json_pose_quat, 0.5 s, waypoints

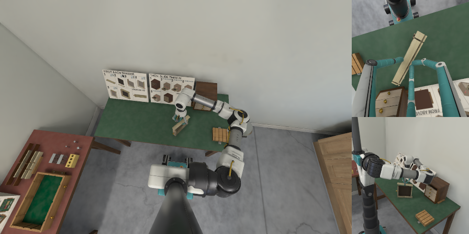R 430 11 188, -6 -1 -100, 71 71 -5, 18, tips 0 -29 199, 9 6 196, -4 7 196. Base. Camera 37 1 1181, 39 5 -92, 12 -99 0
{"arm": {"position": [0.430, 0.011, 0.188], "rotation": [0.026, -0.383, -0.923, 0.017], "gripper": 0.018, "thumb": [0.000, -0.029, 0.199], "index": [0.009, 0.006, 0.196], "middle": [-0.004, 0.007, 0.196]}, "base": [0.000, 0.000, 0.000]}

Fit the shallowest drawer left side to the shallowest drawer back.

{"arm": {"position": [0.429, 0.015, 0.167], "rotation": [0.023, -0.391, -0.920, 0.015], "gripper": 0.003, "thumb": [0.000, -0.004, 0.192], "index": [0.010, -0.007, 0.194], "middle": [-0.005, -0.012, 0.193]}}
